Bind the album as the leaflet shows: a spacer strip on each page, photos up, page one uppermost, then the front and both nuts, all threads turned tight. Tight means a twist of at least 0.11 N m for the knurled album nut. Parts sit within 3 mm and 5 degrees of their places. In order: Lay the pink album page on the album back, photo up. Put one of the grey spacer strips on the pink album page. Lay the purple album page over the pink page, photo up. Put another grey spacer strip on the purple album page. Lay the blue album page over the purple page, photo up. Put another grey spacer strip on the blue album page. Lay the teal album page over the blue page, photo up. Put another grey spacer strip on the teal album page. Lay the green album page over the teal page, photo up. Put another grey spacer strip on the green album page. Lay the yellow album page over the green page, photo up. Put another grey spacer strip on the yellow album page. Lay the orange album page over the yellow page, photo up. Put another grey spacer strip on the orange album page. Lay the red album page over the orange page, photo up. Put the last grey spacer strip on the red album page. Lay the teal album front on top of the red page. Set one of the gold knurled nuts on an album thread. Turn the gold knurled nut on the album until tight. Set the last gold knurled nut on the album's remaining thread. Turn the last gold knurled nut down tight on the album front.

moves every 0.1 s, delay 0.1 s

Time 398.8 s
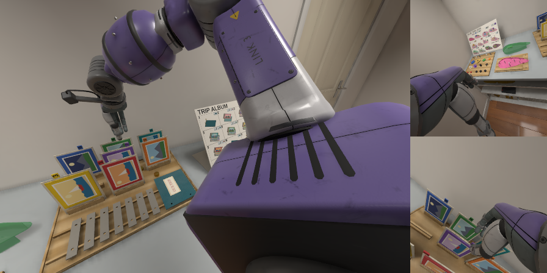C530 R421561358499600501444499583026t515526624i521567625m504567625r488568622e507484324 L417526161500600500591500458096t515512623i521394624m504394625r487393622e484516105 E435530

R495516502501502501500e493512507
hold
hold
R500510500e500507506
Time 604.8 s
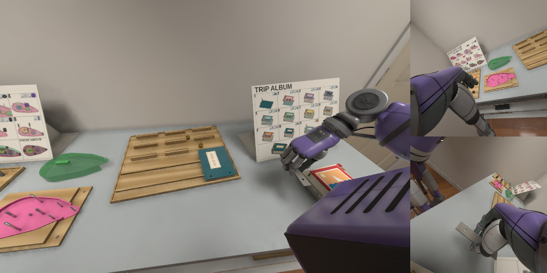C539 R571587318496600500403496477018t515530625i521563626m504562625r487560622e620546261 L393522223500600500549500413096t515512623i521394624m504394625r487393622e414513139 E471539

R550510490
R531517494
R515520497
R504513500
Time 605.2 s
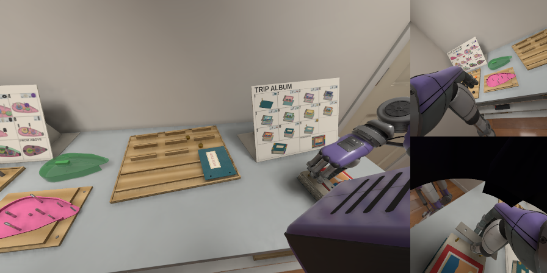C539 R588593314496600500403496476018t515530625i521563626m504562625r487560622e620549253 L393522223500600500549500413096t515512623i521394624m504394625r487393622e414513139 E471539

hold
R500501500
hold
hold
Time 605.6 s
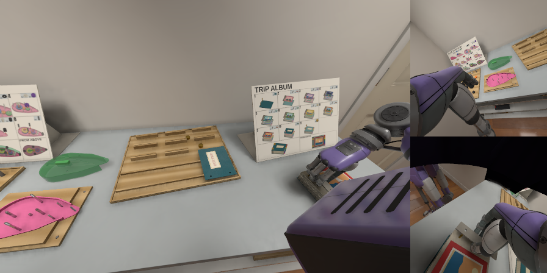C539 R589595314496600499403496476018t515530625i521563626m504562625r487560622e620549252 L393522223500600500549500413096t515512623i521394624m504394625r487393622e414513139 E471539

R500501500500497500500
R500503501501495500500
R501504501501494500500
R501504500501494500500e501495503
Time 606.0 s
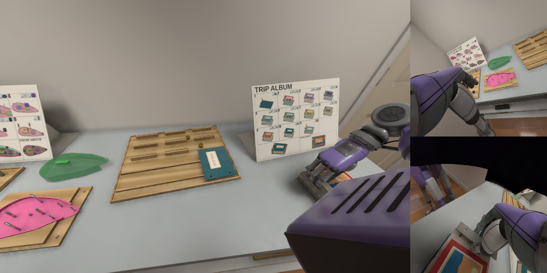C539 R589596315496600500404497471018t515530625i521563626m504562625r487560622e620549253 L393522223500600500549500413096t515512623i521394624m504394625r487393622e414513139 E471539

R500503500e501495501
R500503500e500499501
R500504500
R500504500
